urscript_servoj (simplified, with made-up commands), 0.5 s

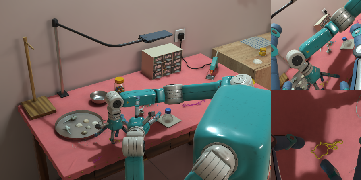R joints 78 11 -49 53 -120 98 -54, 562 -34 27, -1 1 -100, 24 -97 -1, 37, tips 0 -31 114, 95 0 110, 0 20 112, -95 0 110. L joints 32 27 1 139 -100 67 -87, 379 90 293, 31 -95 -7, -94 -31 16, 126, tips 0 73 123, 73 0 123, 0 -73 123, -73 0 123. Torso joints 323. Camera -106 1186 1106, 36 -78 -50, -91 -42 0
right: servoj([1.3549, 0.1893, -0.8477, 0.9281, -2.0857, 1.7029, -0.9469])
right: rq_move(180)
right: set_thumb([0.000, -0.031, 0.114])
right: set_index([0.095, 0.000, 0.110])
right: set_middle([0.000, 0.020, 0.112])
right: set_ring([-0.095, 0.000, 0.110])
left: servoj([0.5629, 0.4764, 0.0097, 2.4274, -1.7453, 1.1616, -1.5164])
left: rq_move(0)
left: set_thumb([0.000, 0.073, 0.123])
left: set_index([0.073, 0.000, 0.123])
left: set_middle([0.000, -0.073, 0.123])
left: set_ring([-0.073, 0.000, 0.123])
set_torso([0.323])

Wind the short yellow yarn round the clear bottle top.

right: servoj([1.3508, 0.1878, -0.8513, 0.9232, -2.0876, 1.6957, -0.9500])
right: rq_move(214)
right: set_thumb([0.000, -0.019, 0.111])
right: set_index([0.097, 0.000, 0.108])
right: set_middle([0.000, 0.014, 0.111])
right: set_ring([-0.097, 0.000, 0.109])
